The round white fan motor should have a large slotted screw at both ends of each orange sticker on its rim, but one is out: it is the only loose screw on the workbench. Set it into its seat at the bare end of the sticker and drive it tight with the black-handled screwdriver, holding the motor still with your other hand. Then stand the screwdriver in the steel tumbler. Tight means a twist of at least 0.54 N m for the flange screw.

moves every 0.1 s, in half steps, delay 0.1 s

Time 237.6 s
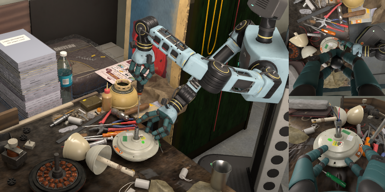C533 R526772610436549441432500573081t519472631i519569628m481528631r481472631e590755713 L511716620497600499584503554000t519503629i519494631m481496631r481505630e575687584

hold
hold
hold
hold
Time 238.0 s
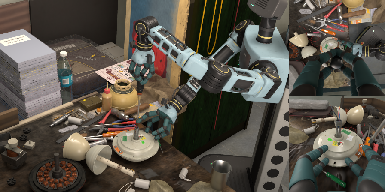C533 R526772610436549441432500573081t519472631i519569628m481528631r481472631e590755713 L511716620497600499584503554000t519503629i519494631m481496631r481505630e575687584

hold
hold
hold
hold
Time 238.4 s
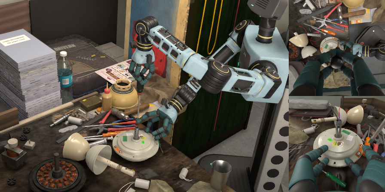C533 R526772610436549441432500573081t519472631i519569628m481528631r481472631e590755713 L511716620497600499584503554000t519503629i519494631m481496631r481505630e575687584

hold
hold
hold
Ri500502501
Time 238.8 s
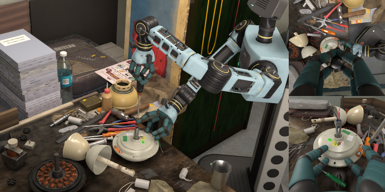C533 R526772610436549441432500573081t519472631i519569628m481528631r481472631e590755713 L511716620497600499584503554000t519503629i519494631m481496631r481505630e575687584

Ri500508497
Ri500510495
Ri500512494
hold
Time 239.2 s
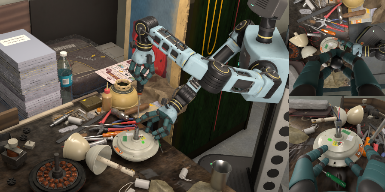C533 R526772610436549441432500573088t519472631i519576625m481528631r481472631e590755713 L511716620497600499584503554000t519503629i519494631m481496631r481505630e575687584

Ri500506497
Ri500505497
Ri500503498
hold
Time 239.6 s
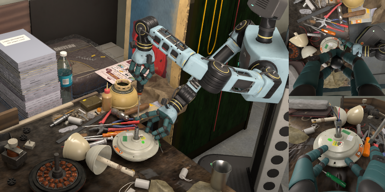C533 R526772610436549441432500573096t519472631i519584621m481528631r481472631e590755713 L511716620497600499584503554000t519503629i519494631m481496631r481505630e575687584

hold
hold
hold
hold
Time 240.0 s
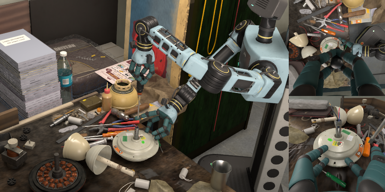C533 R526772610436549441432500573098t519472631i519585620m481528631r481472631e590755713 L511716620497600499584503554000t519503629i519494631m481496631r481505630e575687584

L502502502500488502500
L500504502498476500500
L500508502498454500500
L500510502498436500500
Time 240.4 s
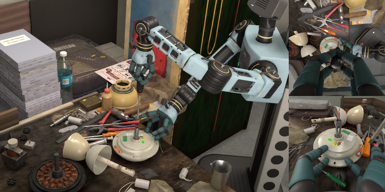C533 R526772610436549441432500573098t519472631i519585620m481528631r481472631e590755713 L511717620497600498579504561000t519503629i519494631m481496631r481505630e575687584

L500514502500420500500
L500516500500410500500
L500516500498406500500e497500506
L500516502498406498500e497500508
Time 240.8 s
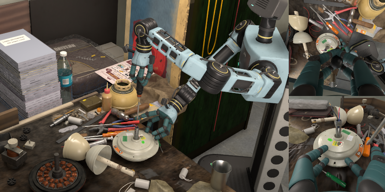C533 R526772610436549441432500573098t519472631i519585620m481528631r481472631e590756713 L511719620499600496541504591000t519503629i519494631m481496631r481505630e574688585

L500516502498408498500e497500508
L500518502500412500500e496502504
L500518500498420500500
L502520500498426500500
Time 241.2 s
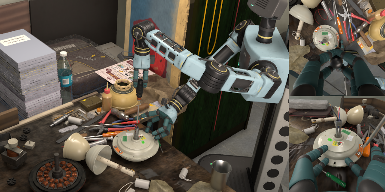C533 R526772610436549441432500573098t519472631i519585620m481528631r481472631e590756713 L511723620502600495487505599000t519503629i519494631m481496631r481505630e574688585

L502520500500436500500
L502520502500444500500
L500514500500458500500
L500508500500470500500
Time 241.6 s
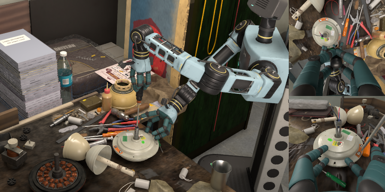C533 R526772610436549441432500573098t519472631i519585620m481528631r481472631e590756713 L511726620504600496450505587000t519503629i519494631m481496631r481505630e573690585

L500504500
hold
L502500502500498500500
hold
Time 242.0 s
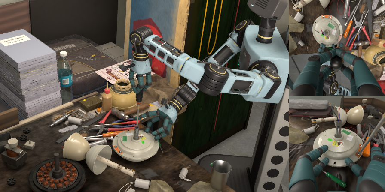C533 R526772610436549441432500573098t519472631i519585620m481528631r481472631e590756713 L511727620504600496442505581000t519503629i519494631m481496631r481505630e573690585

hold
hold
hold
hold
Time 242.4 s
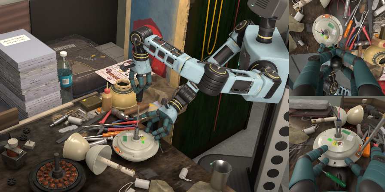C533 R526772610436549441432500573098t519472631i519585620m481528631r481472631e590756713 L511727620504600496442505581000t519503629i519494631m481496631r481505630e573690585

hold
hold
hold
hold
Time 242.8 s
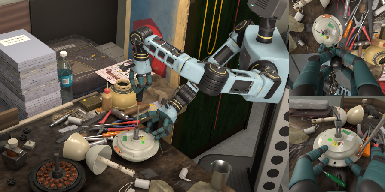C533 R526772610436549441432500573098t519472631i519585620m481528631r481472631e590756713 L511727620504600496442505581000t519503629i519494631m481496631r481505630e573690585

L500500500
L500502500
L500504500
L500506502
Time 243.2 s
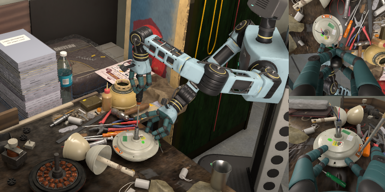C533 R526772610436549441432500573098t519472631i519585620m481528631r481472631e590756713 L511727620504600496442505581000t519503629i519494631m481496631r481505630e573691585

L502506502
hold
L502504500
L500504500
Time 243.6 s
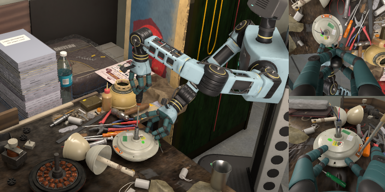C533 R526772610436549441432500573098t519472631i519585620m481528631r481472631e590756713 L511728620504600496442505581000t519503629i519494631m481496631r481505630e573691584

hold
hold
hold
hold
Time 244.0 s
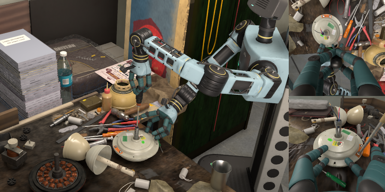C533 R526772610436549441432500573098t519472631i519585620m481528631r481472631e590756713 L511729620504600497442505581000t519503629i519494631m481496631r481505630e573691584

L502502502500544500500
L502502502500588500500e502496498
L502502502500620500500
L502502500500628500500
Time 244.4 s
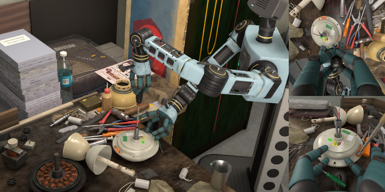C533 R526772610436549441432500573098t519472631i519585620m481528631r481472631e590756713 L511729620503600495469505595000t519503629i519494631m481496631r481505630e574691584

L500502500500628500500
L500502500500628500500
L500502500500628500500e505504489
L502502500500628500500
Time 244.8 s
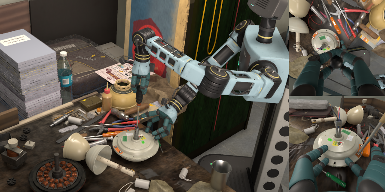C533 R526772610436549441432500573098t519472631i519585620m481528631r481472631e590755713 L511729620499600495545505589000t519503629i519494631m481496631r481505630e574692582

L502502500498630500500
L502502500498630500500
L500502500500630500500e505506489
L500502500500628498500
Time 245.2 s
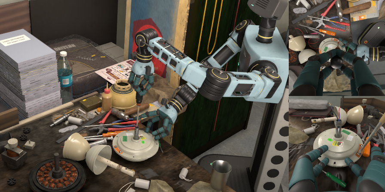C533 R526772610436549441432500573098t519472631i519585620m481528631r481472631e590755713 L511729620495600496595506531000t519503629i519494631m481496631r481505630e575693580

L500502500500628498500
L500502500500628500500
L500502498500628500500e503506494
L500502498500622500500
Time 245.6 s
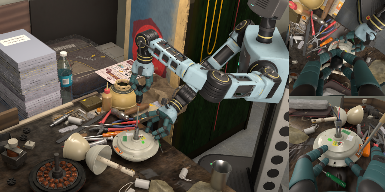C533 R526772610436549441432500573098t519472631i519585620m481528631r481472631e590756713 L511729620494600501589506455000t519503629i519494631m481496631r481505630e576695579

L500502500498586500500
hold
hold
L502502500500502498500
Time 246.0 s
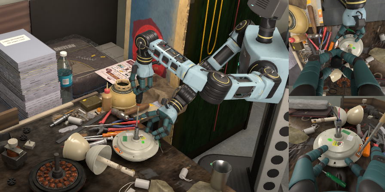C533 R526772610436549441432500573098t519472631i519585620m481528631r481472631e590756713 L511729620495600503559505419000t519503629i519494631m481496631r481505630e576695579

hold
hold
L500502502
hold
